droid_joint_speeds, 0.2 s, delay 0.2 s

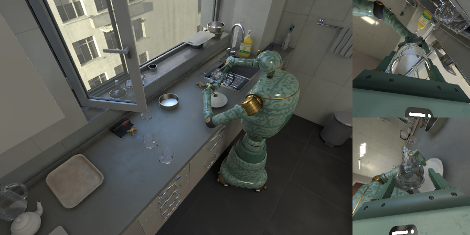R joints 71 52 -67 89 -49 74 -52, 493 -128 176, -10 98 -17, 64 -7 -77, 87. L joints 47 22 -52 94 142 -38 130, 482 -78 162, 10 -98 17, 94 3 -34, 77. Torso joints 355. Base. Camera -216 1241 1137, 48 -52 -71, -75 -66 -3

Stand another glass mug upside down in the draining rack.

[0.01, -0.01, -0.01, -0.02, 0.00, 0.02, 0.00, 0.46, 0.01, 0.01, -0.01, 0.01, -0.01, 0.02, 0.01, 0.39, 0.000, 0.000, 0.000, 0.00]
